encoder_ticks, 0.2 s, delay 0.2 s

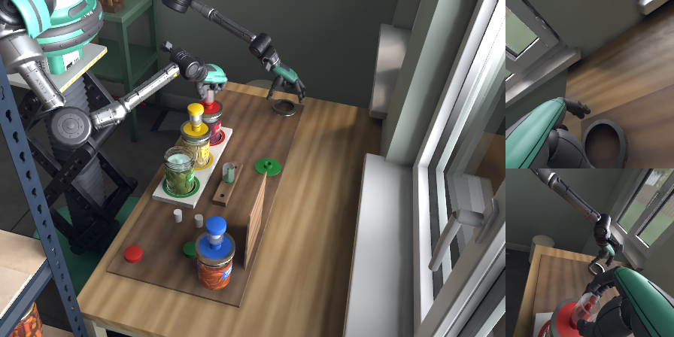R joints 40 21 -51 103 57 -63 -2, 418 91 196, -10 24 -97, 49 86 16, 28, tips 14 25 124, 24 68 125, 7 68 125, -10 43 56, -22 42 51. L joints 52 43 -63 61 41 -44 43, 620 362 58, 0 0 -100, -97 -25 0, 96, tips 15 12 123, 24 -105 124, 6 -106 126, -10 -40 66, -22 -39 59. Torso joints 356. Base. Camera 806 -1078 963, -14 74 -65, 97 25 7
2501,2286,1464,3215,2702,1328,2031,28,14,25,124,24,68,125,7,68,125,-10,43,56,-22,42,51,2638,2540,1328,2745,2516,1548,2535,96,15,12,123,24,-105,124,6,-106,126,-10,-40,66,-22,-39,59,356,0,0,2048

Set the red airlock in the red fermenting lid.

2503,2286,1465,3216,2703,1325,2033,33,14,22,124,23,72,125,6,71,126,-10,43,56,-21,42,51,2638,2540,1328,2745,2516,1548,2535,96,15,12,123,24,-106,124,6,-106,126,-10,-40,66,-21,-39,59,356,0,0,2048
